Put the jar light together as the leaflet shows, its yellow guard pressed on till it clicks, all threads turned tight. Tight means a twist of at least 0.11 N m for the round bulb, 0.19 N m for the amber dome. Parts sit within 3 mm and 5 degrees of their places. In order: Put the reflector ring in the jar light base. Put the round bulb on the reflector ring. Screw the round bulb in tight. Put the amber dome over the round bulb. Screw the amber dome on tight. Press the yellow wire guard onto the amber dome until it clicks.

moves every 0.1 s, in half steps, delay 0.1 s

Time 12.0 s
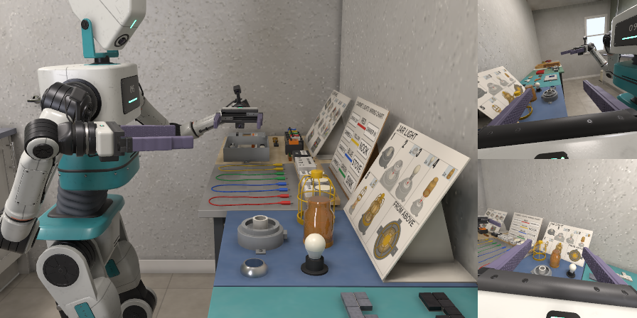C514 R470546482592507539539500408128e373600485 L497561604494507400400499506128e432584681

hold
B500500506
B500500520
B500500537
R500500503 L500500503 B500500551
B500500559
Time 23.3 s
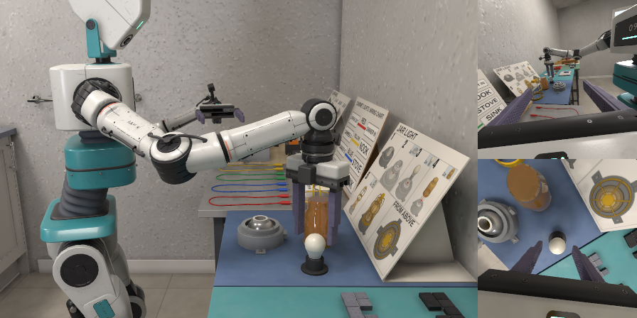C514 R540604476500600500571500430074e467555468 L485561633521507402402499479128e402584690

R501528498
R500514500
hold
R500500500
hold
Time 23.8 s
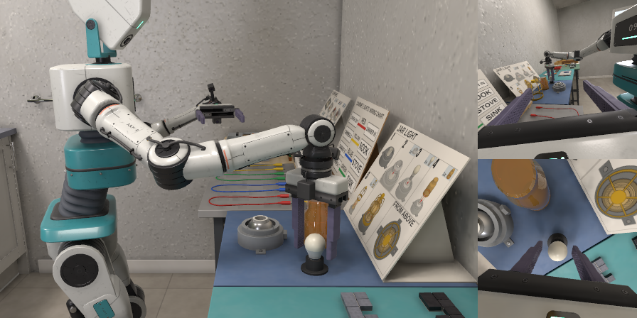C514 R540611476501600500571499430074e466557468 L485561633521507402402499479128e402584690

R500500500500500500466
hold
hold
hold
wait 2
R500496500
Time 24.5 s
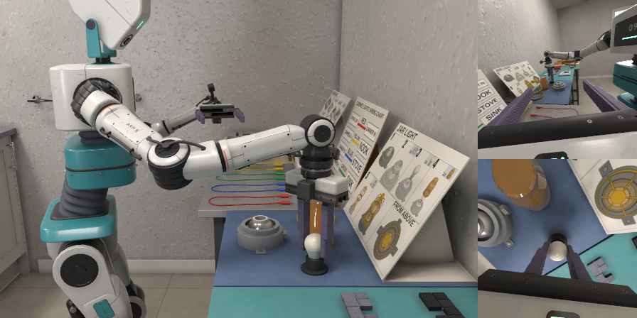C514 R540611476501600500571499430043e466557468 L485561633521507402402499479128e402584690

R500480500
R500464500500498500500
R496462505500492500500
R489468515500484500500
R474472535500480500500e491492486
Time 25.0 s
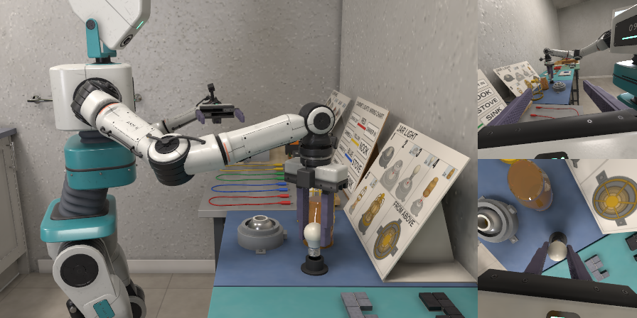C514 R539604477501600500574499433044e467555467 L485561633521507402402499479128e402584690

R459472556499478502500e483480475
R447472573500476503500e481468471
R439474579503476502500e482476477
R437476583503476502500e489480485
R437480585502478501500e498484493
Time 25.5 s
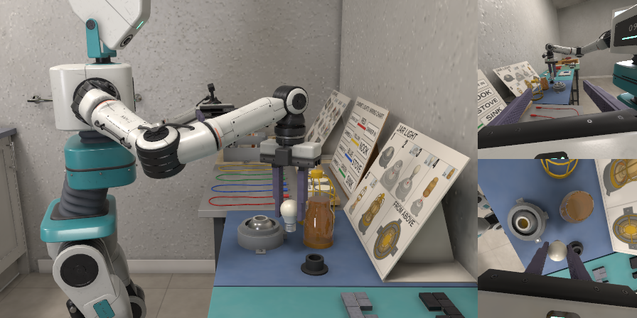C514 R526596494501600499587499451043e462550461 L485561633521507402402499479128e402584690

R440484582502478501500e503490500
R444490576500476503500e506488502
R460500555502480504500
R477506535503478502500
R490508517502446501500
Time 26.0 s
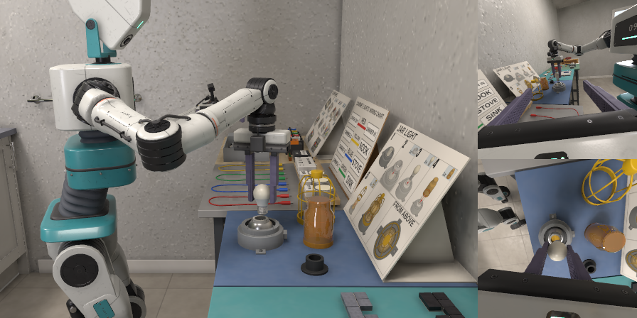C514 R512594513500600499596500470043e463547461 L485561633521507402402499479128e402584690

R496504505500410500500
R500500500500394500500
R501498498500392500500
R500500500500392500500
R500500500500392500500
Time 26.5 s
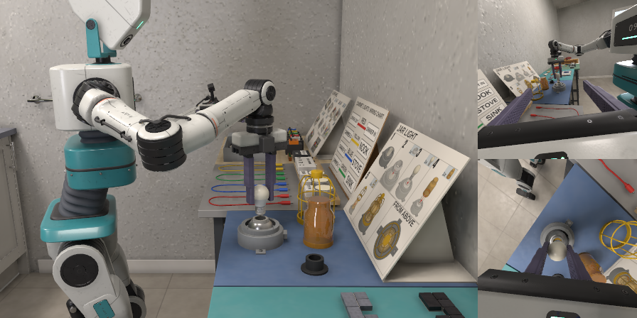C514 R512595514500600499584500555043e463547461 L485561633521507402402499479128e402584690

R500500500500390500500
R500500500500398500500
R500500500500438500500
R500500500500478500500
hold
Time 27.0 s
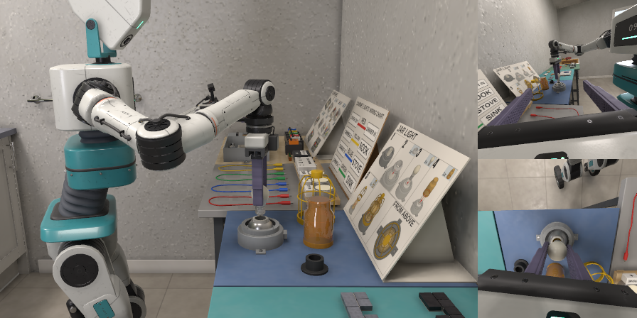C514 R512595514500600500519500598043e463546461 L485561633521507402402499479128e402584690

hold
hold
R501504498
R501508498
R501510498
R500510500
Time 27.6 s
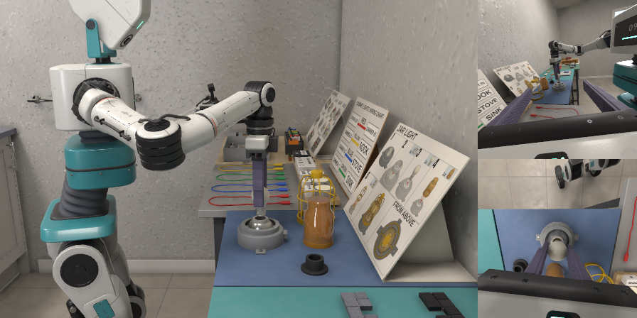C514 R512596514500600500518500598043e462546461 L485561633521507402402499479128e402584690

R500510500
R500508500
R500508500
R500510500
R500510500
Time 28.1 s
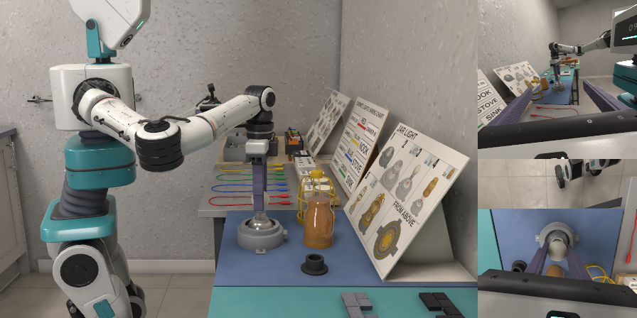C514 R512599514500600500518500598043e462547460 L485561633521507402402499479128e402584690

R500510500
R500510500
R500508500502500501500
hold
R500500500500500500500
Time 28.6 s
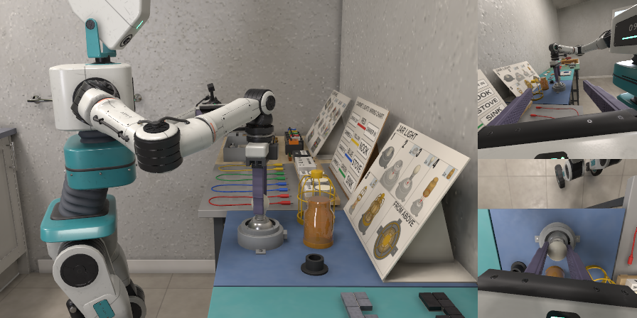C514 R512600514500600500518500598043e462547460 L485561633521507402402499479128e402584690

hold
hold
hold
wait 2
R500502500500546500500
R500502500500590500500
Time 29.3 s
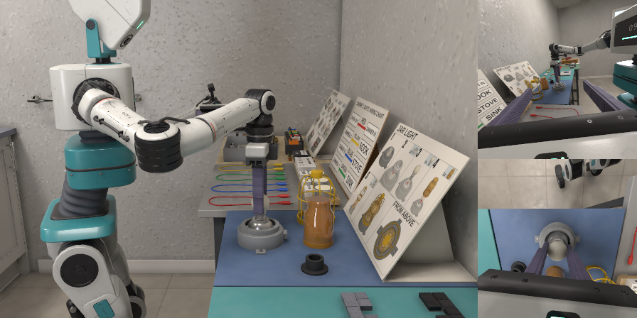C514 R512600514500600500523500597043e462547460 L485561633521507402402499479128e402584690

R500502500502606501500
R500502500502606501500
R500502500500606500500
R500502500500608500500
R500502500500608500500
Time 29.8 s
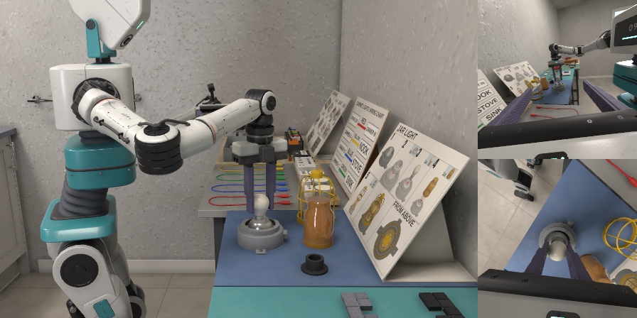C514 R512600514500600500595500533043e462548460 L485561633521507402402499479128e402584690

R500502500500606500500
R500502500500606500500
R500500500500608500500
R500500500500608500500
R500500500500608500500
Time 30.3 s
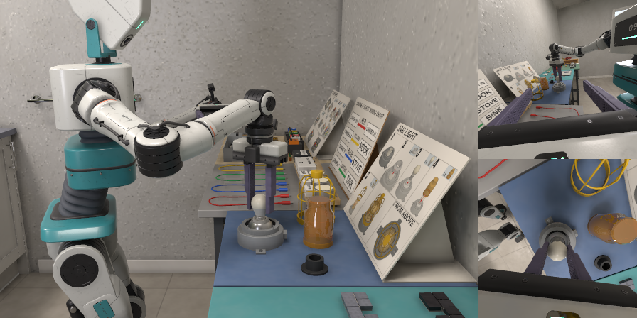C514 R512601514500600501577500436043e461549460 L485561633521507402402499479128e402584690

R500500500500606500500
R500500500500606500500
R500500500500608500500
R500500500500608500500
R500500500500606500500
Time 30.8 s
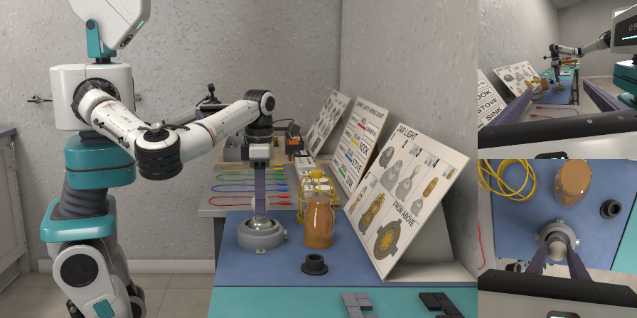C514 R512601514501600500485500401043e461551461 L485561633521507402402499479128e402584690

R500500500500606500500
R500500500500606500500
R500500500500608500500
R500500500500608500500
R500500500500606500500
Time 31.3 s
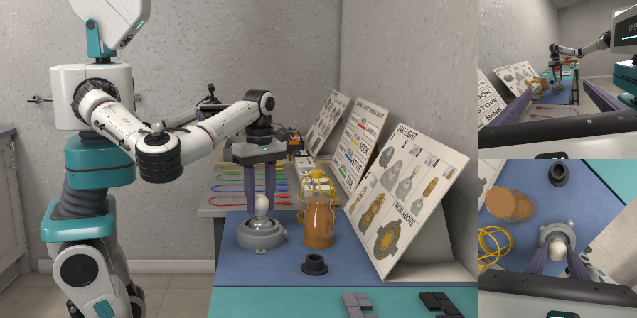C514 R512601514501600500408500461043e461552461 L485561633521507402402499479128e402584690

R500500500500606500500
R500500500500600500500
R500500500500562500500
R500500500500522500500
hold
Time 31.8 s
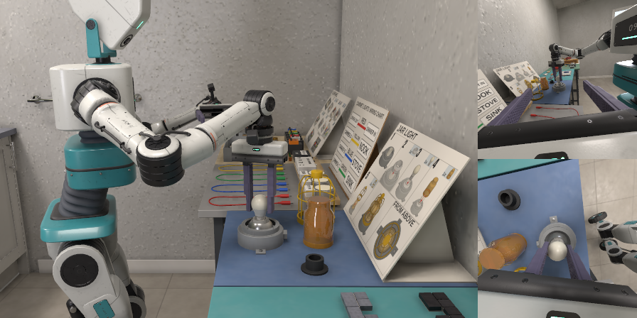C514 R512601514500600499407501537043e462554462 L485561633521507402402499479128e402584690

hold
R500500500500500500511
hold
hold
hold
R500500500500492500500
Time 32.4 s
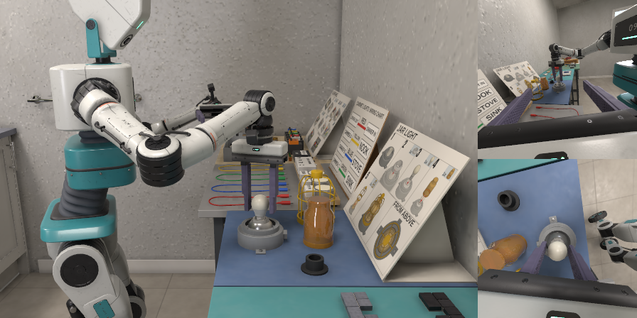C514 R512601514500600499407501538054e462554462 L485561633521507402402499479128e402584690

R500500500500456500500
R500500500500418500500
R500500500500400500500
R500500500500398500500
R500500500500398500500
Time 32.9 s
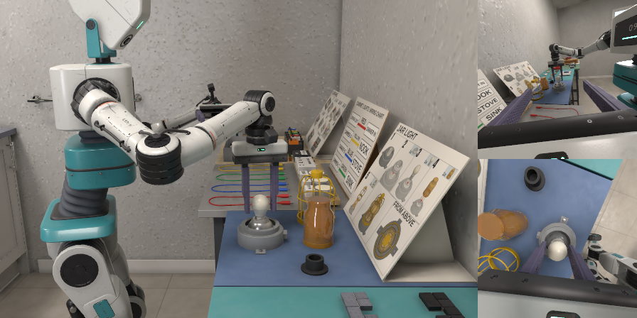C514 R512601514500600499403500477054e461553462 L485561633521507402402499479128e402584690

R500500500500396500500
R500500500502396501500
R502500501502398501500
R502500501501398498500
R499500502501396498500
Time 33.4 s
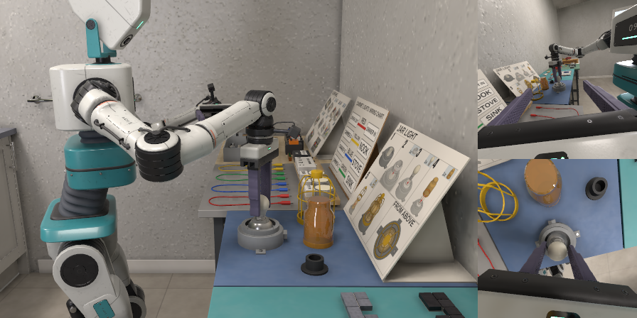C514 R512601514500600500465500406054e461552461 L485561633521507402402499479128e402584690

R497500500500396500500
R500500500500398500500
R500500500500398500500
R500500500500396500500
R500500500500396500500
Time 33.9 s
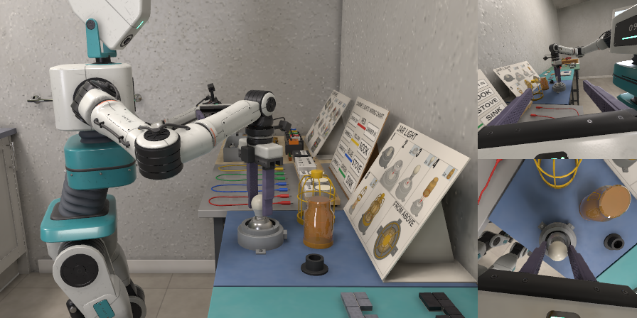C514 R512601514500600500559501420054e461550461 L485561633521507402402499479128e402584690

R500500500500398500500
R500500500500398500500
R500500500500396500500
R500500500501396498500
R500500500501398498500
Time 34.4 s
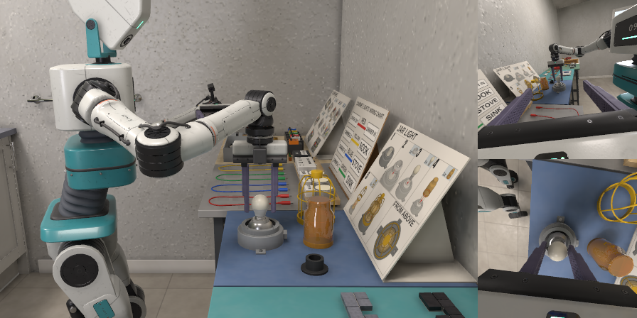C514 R512601514500600500600500506054e462549461 L485561633521507402402499479128e402584690

R500500500500398500500
R500500500499396502500
R500500500499396502500
R500500500500398500500
R500500500500398500500
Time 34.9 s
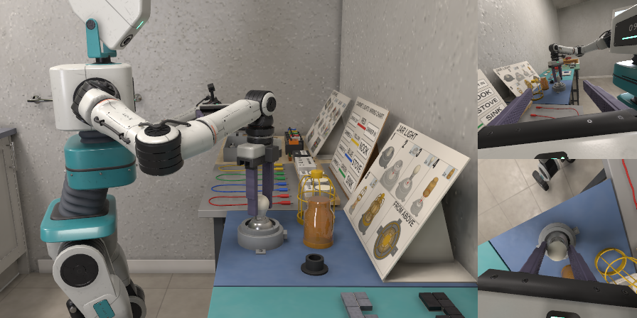C514 R512601514499600500551501586054e462549461 L485561633521507402402499479128e402584690

R500500500500396500500
R500500500500396500500
R500500500500404500500
R500500500500442500500
R500500500500480500500
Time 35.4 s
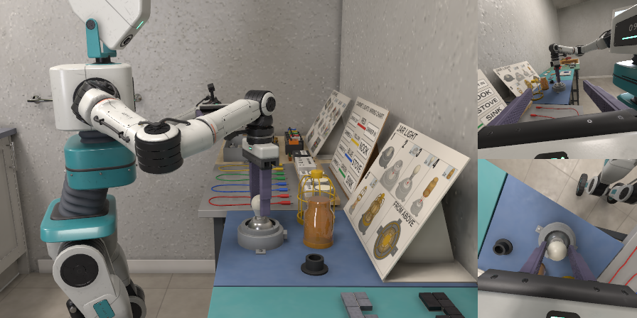C514 R512601514500600500462500593054e462548460 L485561633521507402402499479128e402584690

hold
hold
R500500500500502500486
hold
R500500500500500500500
hold
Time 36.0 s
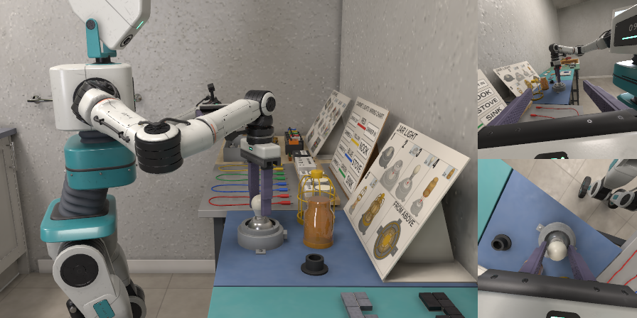C514 R512601514500600499459501591045e462548460 L485561633521507402402499479128e402584690

R499500502500506500500
R499500502500544500500
R499500502500584500500
R499500502500600500500
R499500502500604500500e502498501
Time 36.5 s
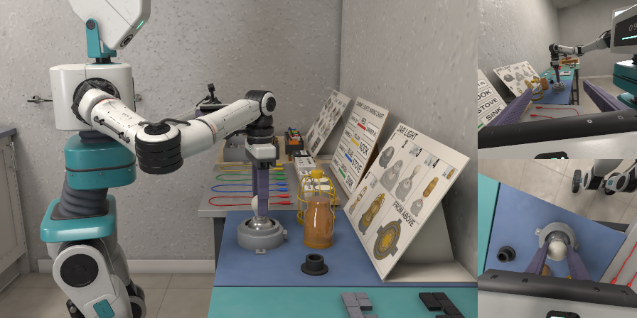C514 R512601514500600499490501600043e462548460 L485561633521507402402499479128e402584690

R499500502500604500500
R499500502500604500500
R500500503500604500500
R500500503500604500500
R500500503500604500500
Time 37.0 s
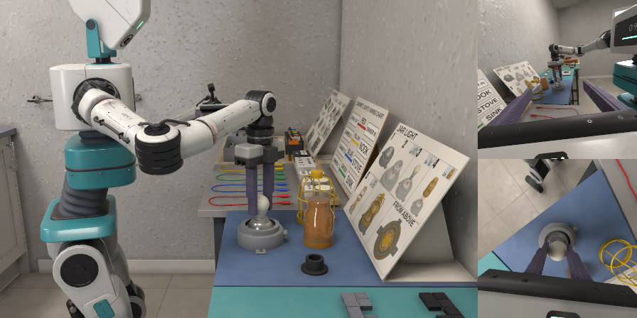C514 R512601514500600500578500563043e462548460 L485561633521507402402499479128e402584690

R500500503500604500500
R500500503500604500500
R500500503500604500500
R500500503500602500500
R500500503500602500500
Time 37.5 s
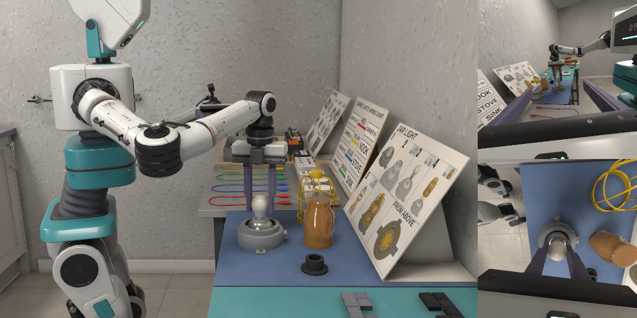C514 R512601514500600500595500469043e461549461 L485561633521507402402499479128e402584690

R500500503500604500500
R500500503500604500500
R500500503500604500500
R500500503500604500500
R500500503500604500500
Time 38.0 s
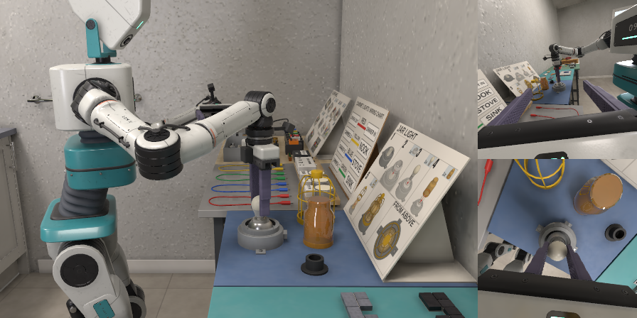C514 R512601514500600500527500404043e461551461 L485561633521507402402499479128e402584690

R500500503500604500500
R500500503500604500500
R500500503500604500500
R500500503500602500500
R502500501500602500500
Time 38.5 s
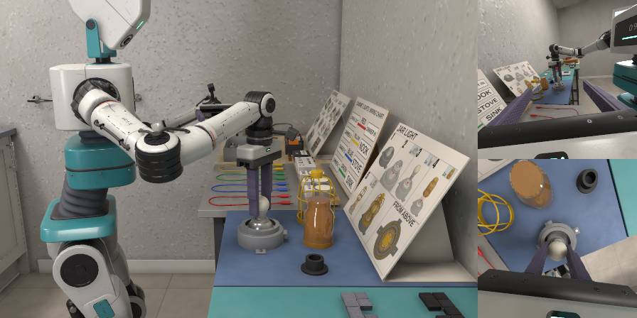C514 R512602514500600500434500425043e461552461 L485561633521507402402499479128e402584690

R502500501500604500500e502500501
R500500503500604500500
R500500503500604500500
R499500502500596500500
R499500502500560500500
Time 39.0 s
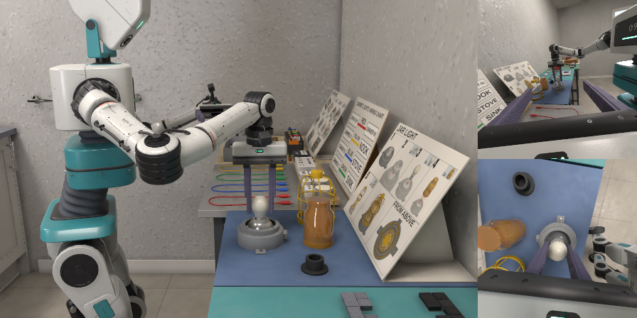C514 R512602514500600500401500514043e461553462 L485561633521507402402499479128e402584690

hold
hold
hold
R499498502500500500511
hold
hold
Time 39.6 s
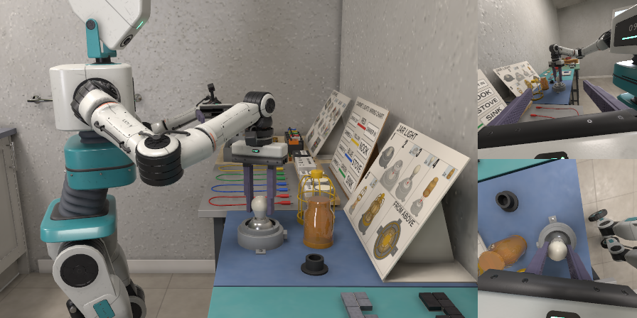C514 R512602514500600500409501540043e461554462 L485561633521507402402499479128e402584690

R500500500
R501502498500474500500
R501500498500432500500
R500498500500406500500
R500500500500398500500
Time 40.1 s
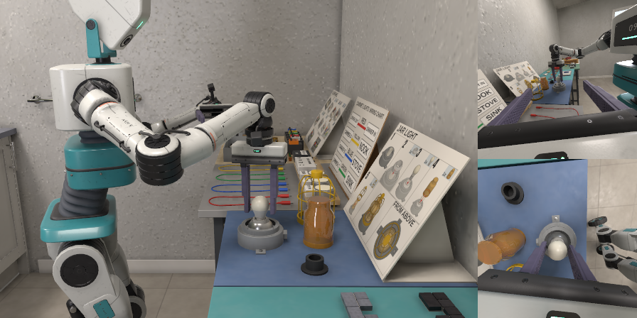C514 R512602514500600500401500517054e461553462 L485561633521507402402499479128e402584690

R500500500500396500500
R500500500500396500500
R500500500500398500500
R500500500500398500500
R500500500500396500500
